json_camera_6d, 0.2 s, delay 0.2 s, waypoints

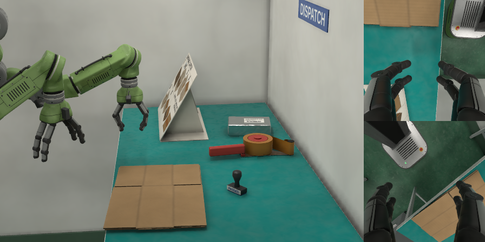R -366 77 1622, 1 92 40, 61 -33 72, 126, tips 18 -74 147, 18 74 147, -18 74 147, -18 -74 147. L -181 17 1955, 3 95 32, -100 3 -1, 55, tips 18 36 147, 18 -35 146, -18 -35 147, -18 35 147. Base. Camera 765, -2 -95 -32
{"right": {"position": [-0.366, 0.077, 1.622], "rotation": [-0.794, -0.237, 0.559, 0.607, -0.326, 0.724], "gripper": 0.126, "thumb": [0.018, -0.074, 0.147], "index": [0.018, 0.074, 0.147], "middle": [-0.018, 0.074, 0.147], "ring": [-0.018, -0.074, 0.147]}, "left": {"position": [-0.181, 0.017, 1.955], "rotation": [0.016, 0.323, -0.946, -1.000, 0.030, -0.006], "gripper": 0.055, "thumb": [0.018, 0.036, 0.147], "index": [0.018, -0.035, 0.146], "middle": [-0.018, -0.035, 0.147], "ring": [-0.018, 0.035, 0.147]}, "base": [0.000, 0.000, 0.000]}

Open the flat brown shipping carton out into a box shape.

{"right": {"position": [-0.362, 0.080, 1.619], "rotation": [-0.794, -0.236, 0.559, 0.607, -0.327, 0.724], "gripper": 0.126, "thumb": [0.018, -0.074, 0.147], "index": [0.018, 0.074, 0.147], "middle": [-0.018, 0.074, 0.147], "ring": [-0.018, -0.074, 0.147]}, "left": {"position": [-0.179, 0.017, 1.954], "rotation": [0.016, 0.323, -0.946, -1.000, 0.030, -0.006], "gripper": 0.055, "thumb": [0.018, 0.036, 0.147], "index": [0.018, -0.036, 0.147], "middle": [-0.018, -0.036, 0.147], "ring": [-0.018, 0.036, 0.147]}, "base": [0.000, 0.001, -0.001]}
